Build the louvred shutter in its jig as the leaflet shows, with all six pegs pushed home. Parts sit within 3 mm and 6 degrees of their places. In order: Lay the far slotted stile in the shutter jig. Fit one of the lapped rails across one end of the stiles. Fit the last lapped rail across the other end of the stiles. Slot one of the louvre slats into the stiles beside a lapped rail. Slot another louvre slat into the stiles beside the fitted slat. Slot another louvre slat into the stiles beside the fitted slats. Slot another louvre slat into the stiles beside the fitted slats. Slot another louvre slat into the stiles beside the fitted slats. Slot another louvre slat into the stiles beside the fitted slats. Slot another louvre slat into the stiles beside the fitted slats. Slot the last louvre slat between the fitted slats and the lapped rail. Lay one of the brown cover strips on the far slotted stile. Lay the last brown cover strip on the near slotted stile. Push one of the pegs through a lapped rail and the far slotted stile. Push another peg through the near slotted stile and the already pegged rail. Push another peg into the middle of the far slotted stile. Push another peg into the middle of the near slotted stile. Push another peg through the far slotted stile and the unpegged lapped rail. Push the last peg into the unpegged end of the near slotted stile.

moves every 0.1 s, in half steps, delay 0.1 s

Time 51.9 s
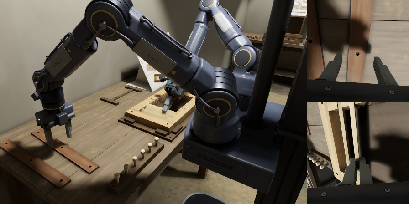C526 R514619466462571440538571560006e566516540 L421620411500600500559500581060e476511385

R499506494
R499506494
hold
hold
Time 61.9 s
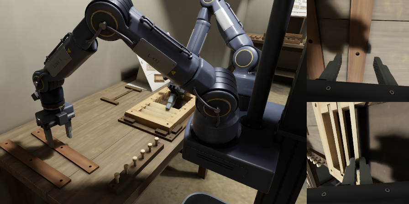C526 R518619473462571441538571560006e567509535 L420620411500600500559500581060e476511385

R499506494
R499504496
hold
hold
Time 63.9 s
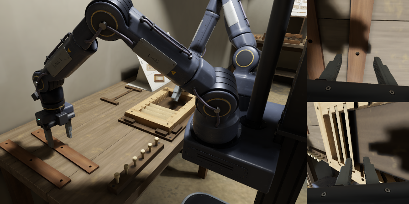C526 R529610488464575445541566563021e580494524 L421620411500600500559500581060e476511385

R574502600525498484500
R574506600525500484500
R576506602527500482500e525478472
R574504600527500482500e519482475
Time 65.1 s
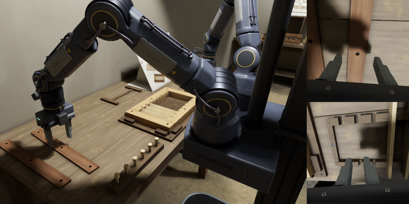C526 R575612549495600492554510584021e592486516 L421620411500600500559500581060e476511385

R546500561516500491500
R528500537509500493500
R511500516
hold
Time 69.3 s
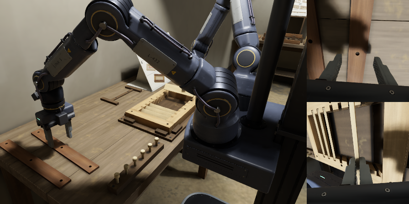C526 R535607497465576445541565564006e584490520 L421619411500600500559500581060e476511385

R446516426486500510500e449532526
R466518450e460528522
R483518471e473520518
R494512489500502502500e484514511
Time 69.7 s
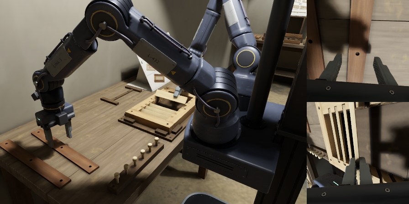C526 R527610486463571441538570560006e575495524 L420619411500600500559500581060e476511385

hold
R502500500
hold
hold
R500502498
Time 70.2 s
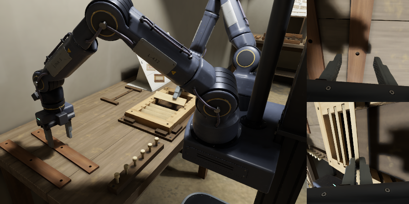C526 R526611486462571441538571560006e575496525 L421620411500600500559500581060e476511385

R499506496
R497506493
R497506493
R499506494
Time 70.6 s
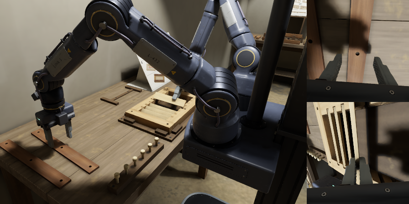C526 R525612484462571441538571560006e573497526 L420620411500600500559500581060e476511385

R501508496
R499508496498500500500
R499506494
R497506493
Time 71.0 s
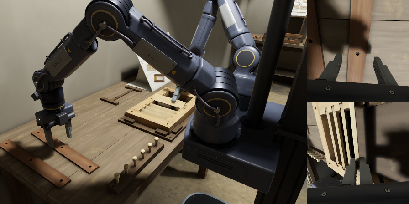C526 R525614483462570440538571559006e571499527 L420620411500600500559500581060e476511385

R497508493
R497508493
R497508493
R499508492
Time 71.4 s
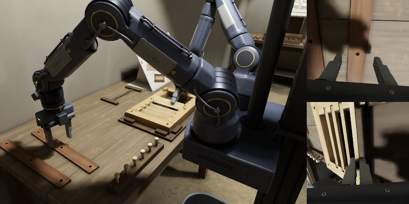C526 R524616482462570440538571559006e570501528 L421620411500600500559500581060e476511385

R497508491
R497508491
R497506493
R499506494
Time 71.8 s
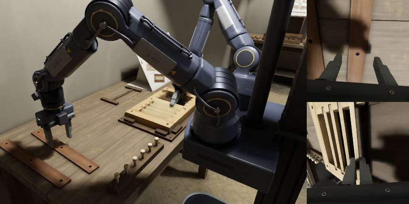C526 R523618480462571440538571559006e568503529 L420620411500600500559500581060e476511385

R497508493
R497508491
R497508491
R499506494
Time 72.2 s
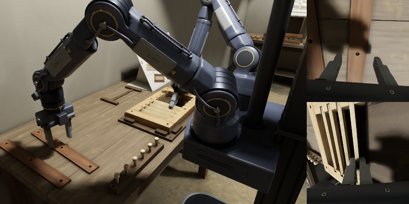C526 R522619479462571440538571559006e566505531 L420620411500600500559500581060e476511385

hold
hold
R502500498500500500510
R502500498500500500507
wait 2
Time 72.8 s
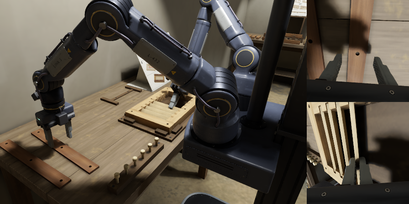C526 R522620478462571440538571559006e566505531 L420620411500600500559500581060e476511385

R502498500
R505492505
R508486512
R515476519
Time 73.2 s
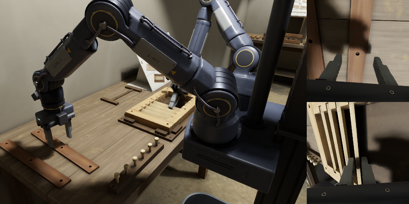C526 R522619479462571440538571559013e567504530 L420620411500600500559500581060e476511385

R520470526500500500508
R529464544502500500500
R544462562505500497500
R559472581512500492500
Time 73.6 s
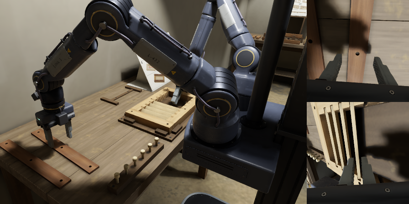C526 R527613486462571441538570560020e576496525 L420620411500600500559500581060e476511385

R569486595520500487500
R574498600525500486500
R574502600525500484500
R574506600525498484500
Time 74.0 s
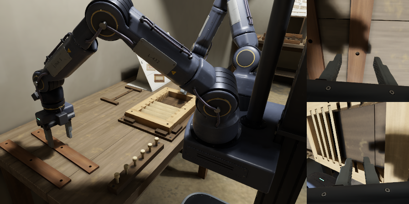C526 R541610505468581452544558569021e586489519 L421620411500600500559500581060e476511385

R574506600525498484500
R578504603527500482500e513490486
R577504605527500482500e506494489
R574502602527500484500
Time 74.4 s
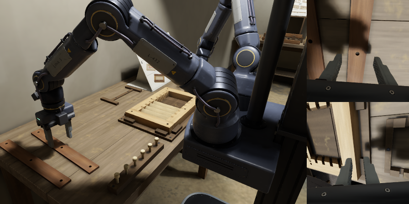C526 R557611526478592467550540577021e590487517 L421619411500600500559500581060e476511385

R577504605527500484500
R578502603525500484500
R575502604525500482500
R572502600525500482500
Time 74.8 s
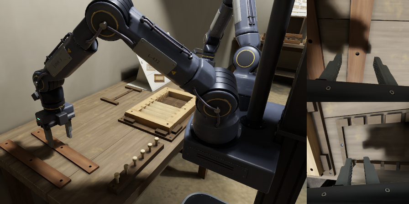C526 R572611546489598483553520582021e591487518 L421619411500600500559500581060e476511385

R569502593525500484500
R555500572520498489500
R536500549514500492500
R518500523
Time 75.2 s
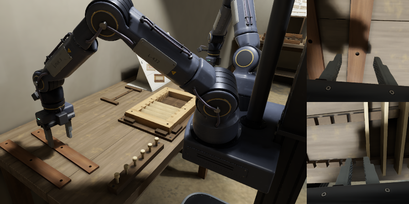C526 R585612563499600498554503584021e590489520 L421619411500600500559500581060e476511385

R507500507
hold
hold
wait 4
R500508498
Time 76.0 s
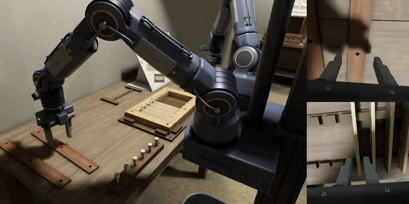C526 R586612565500600500554500584021e590489520 L421619411500600500559500581060e476511385

R500518498502500500500
R502534498
R502544498
R502542498
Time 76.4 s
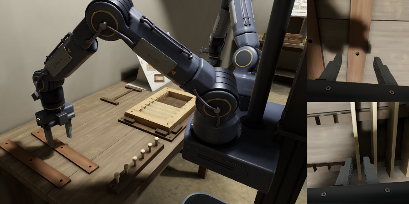C526 R586618565500600500554500584021e587492525 L421619411500600500559500581060e476511385

R500528498
R502512498e488508508
hold
hold
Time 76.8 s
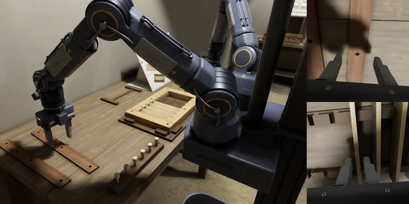C526 R586622565500600500554500584021e586495527 L421619411500600500559500581060e476511385

R500498500500500500479
hold
hold
hold
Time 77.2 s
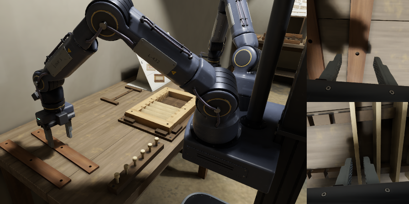C526 R586622565500600500554500584009e585495527 L421619411500600500559500581060e476511385

hold
hold
R502498498
R502488498
R502476498
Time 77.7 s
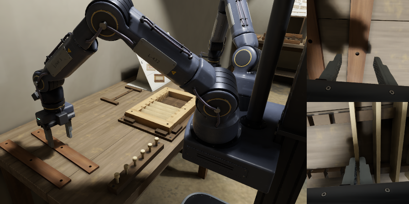C526 R586621565500600500554500584006e586494527 L421619411500600500559500581060e476511385

R500460498
R499448496
R484442477495500503500
R468446452491500505500
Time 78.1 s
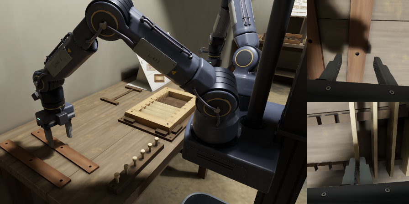C526 R585612563499600499554501584006e589488519 L421619411500600500559500581060e476511385

R449464428484500509500
R436482412477498514500
R431496405471500517500
R429500403470500519500
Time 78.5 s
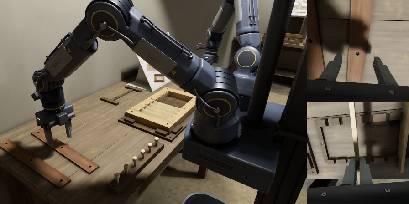C526 R572607547491598485553517583006e593485513 L421619411500600500559500581060e476511385

R431500403470500519500
R429498403470500519500
R431498405473500518500
R429498405470500519500e476508512
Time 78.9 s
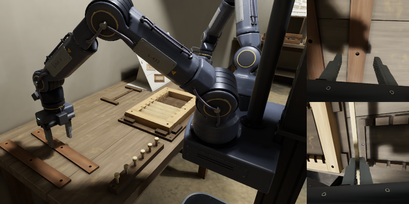C526 R558607528478592466549540577006e592485514 L421620411500600500559500581060e476511385

R431498403470500519500
R431498405470500519500
R431498405472500520500
R433500407473500518500
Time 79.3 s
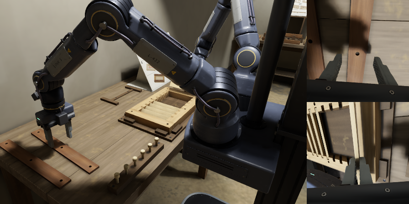C526 R543607508467579449543561567006e586488518 L421620411500600500559500581060e476511385

R440508415479500515500
R446516424486500510500
R466520450493502505500
R481520468
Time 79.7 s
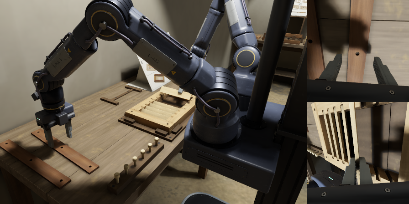C526 R532609493462571440538570560006e578493523 L420620411500600500559500581060e476511385

R494512489
R499504496
hold
hold
R500502500
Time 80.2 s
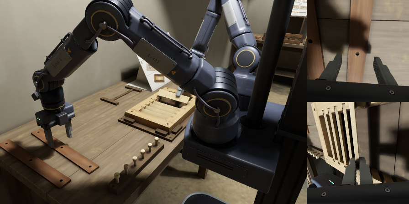C526 R531611492462571441538571560006e576495524 L421620411500600500559500581060e476511385

R498504498
R499506496
R499506494
R499506494
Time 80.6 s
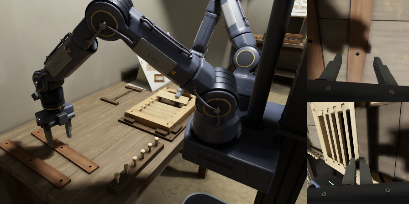C526 R530612491462571441538571560006e575496525 L421620411500600500559500581060e476511385

R499508496
R499508496
R499506496e486506500
R499506494
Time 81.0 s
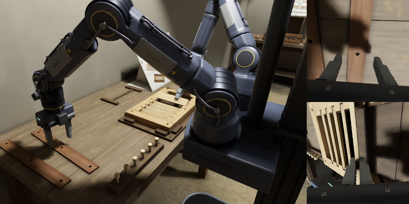C526 R529614490462571441538571560006e573497526 L421620411500600500559500581060e476511385

R497506491
R497508491
R497508491
R497508491
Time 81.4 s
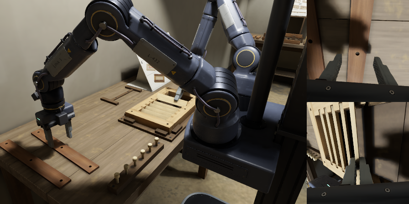C526 R528616489462571441538571560006e571499527 L421620411500600500559500581060e476511385

R497506491
R499506494
R497506493
R497508491
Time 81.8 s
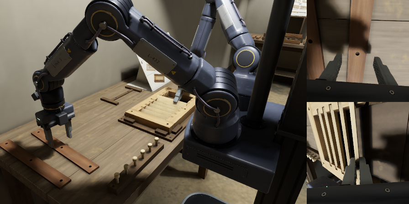C526 R527617487462571441538571560006e570500528 L421620411500600500559500581060e476511385

R497508491
R497508491
R497508493
R497506493
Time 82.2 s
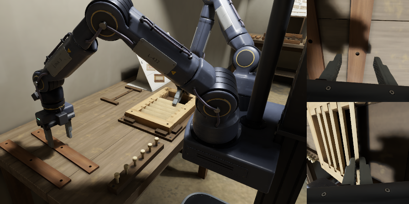C526 R526619486462571441538571560006e568502529 L421620411500600500559500581060e476511385

R499504496
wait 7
R502500500500500500510
R502500500500500500507
hold
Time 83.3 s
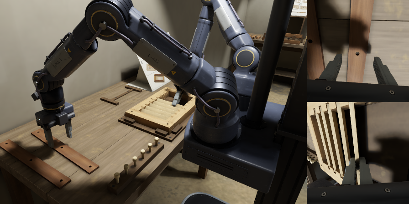C526 R526620485462571441538571560006e567503529 L421620411500600500559500581060e476511385

R502498500
hold
hold
R504496503
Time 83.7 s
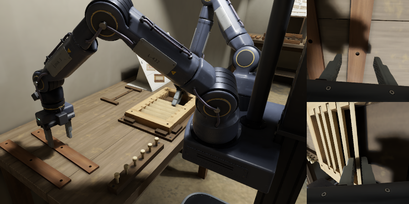C526 R526620485462571441538571560013e567503529 L421620411500600500559500581060e476511385

R507490507
R512482514
R517472521
R523466532500500500508
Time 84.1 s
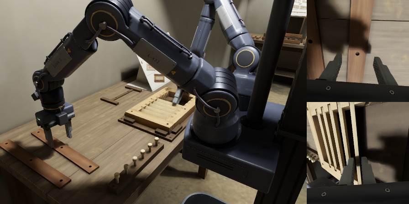C526 R528616488462571441538571560013e571499527 L420620411500600500559500581060e476511385

R534462548
R547466567505500497500
R557480579514498492500
R562494586520498487500
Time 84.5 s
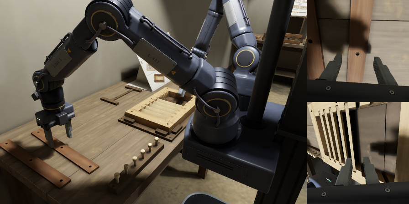C526 R537610500464574444540567563021e580492523 L421619411500600500559500581060e476511385

R567500593523500486500
R568502591523500486500
R570504591523500486500
R569504593523500484500e510492490
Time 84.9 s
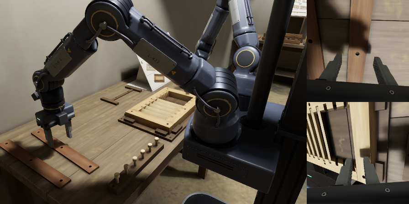C526 R551610519472585456546553572021e587489519 L421620411500600500559500581060e476511385

R569504595525500484500e503494492
R567504593525500486500e503498496
R569504593525500486500
R569504593523500486500
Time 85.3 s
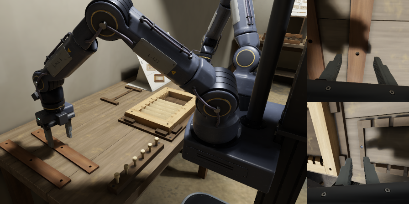C526 R565611538481594471551535579021e588488518 L421620411500600500559500581060e476511385

R571502595523500484500
R570502591523500486500
R568502591525500486500
R566500588523500486500
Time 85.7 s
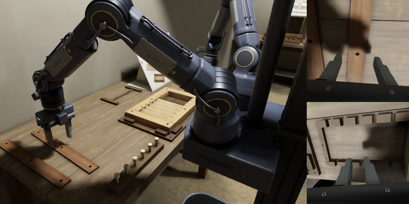C526 R579612557491599486553517583021e589489521 L421619411500600500559500581060e476511385

R563500584521500485500
R553500570518500489500
R538500549514498492500
R522498528509500495500
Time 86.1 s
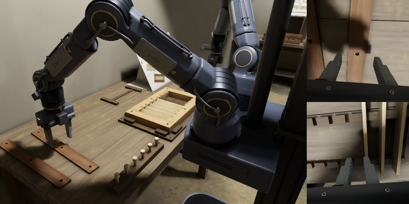C526 R590612571499600498554502584021e588492524 L421619411500600500559500581060e476511385

R510498512
hold
hold
hold
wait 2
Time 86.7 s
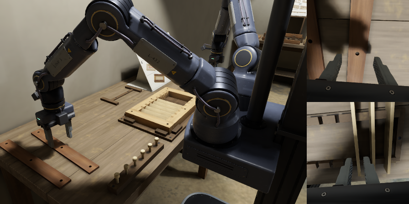C526 R591612573500600500554500584021e588492524 L421619411500600500559500581060e476511385

R500500498
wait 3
R502508498
R502518498e488510512
R502534498e482520521
R500544498
